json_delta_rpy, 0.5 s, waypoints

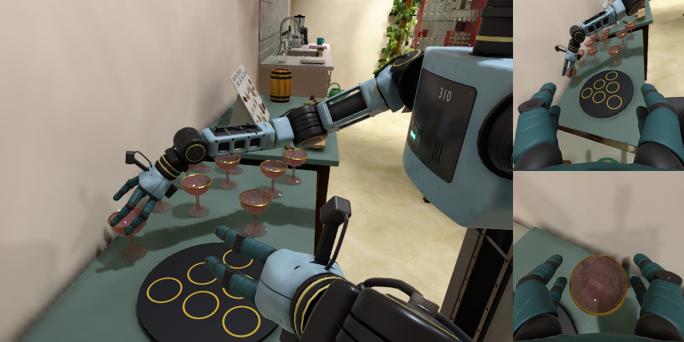R 725 -86 120, 69 28 -67, 37 -93 0, 97, tips 19 -57 131, 19 56 132, -19 56 132, -19 -56 132. L 378 246 274, 32 -86 -40, -91 -17 -38, 112, tips 19 66 131, 19 -66 131, -19 -66 131, -19 66 131. Base. Camera 377 568 544, 6 -90 -42, -100 -7 2

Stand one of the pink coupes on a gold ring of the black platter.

{"right": {"position": {"x": 2.0, "y": 0.9, "z": -8.2}, "rotation": {"roll": -0.1, "pitch": -0.1, "yaw": 0.0}, "grip": 0.77, "thumb": {"thumb_x": 0.0, "thumb_y": 11.0, "thumb_z": 0.0}, "index": {"index_x": 0.0, "index_y": -10.0, "index_z": 0.0}, "middle": {"middle_x": 0.0, "middle_y": -10.0, "middle_z": 0.0}, "ring": {"ring_x": 0.0, "ring_y": 10.0, "ring_z": 0.0}}, "left": {"position": {"x": -0.2, "y": 0.0, "z": 0.1}}, "base": {"forward": 0.0, "left": -0.1, "turn_left": 0.0}}
